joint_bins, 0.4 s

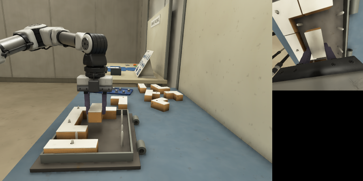R joints -78 107 85 125 74 84 -137, 613 91 92, 0 0 -100, 100 0 0, 43. Torso joints 605. Base. Camera 699 -495 316, 8 96 -25, 100 -8 3

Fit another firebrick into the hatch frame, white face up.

129 126 132 129 132 125 127 76 128 128 128 128
